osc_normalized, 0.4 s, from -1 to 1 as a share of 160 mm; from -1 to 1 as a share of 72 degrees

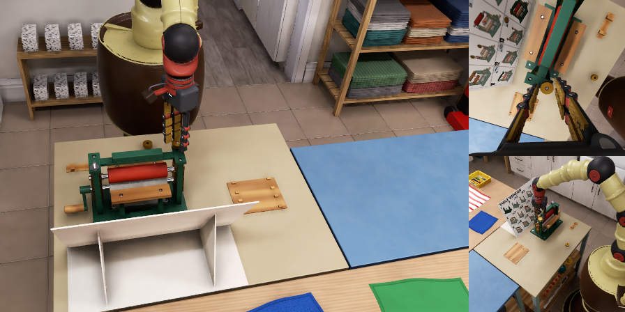R 549 -253 209, 0 0 -100, -100 -1 0, 37. Base. Camera 1307 -782 1017, -53 51 -68, 62 78 11

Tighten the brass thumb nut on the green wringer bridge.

[-0.002, 0.002, -0.001, -0.003, 0.000, 0.615, 0.79, 0.000, 0.000, 0.000]
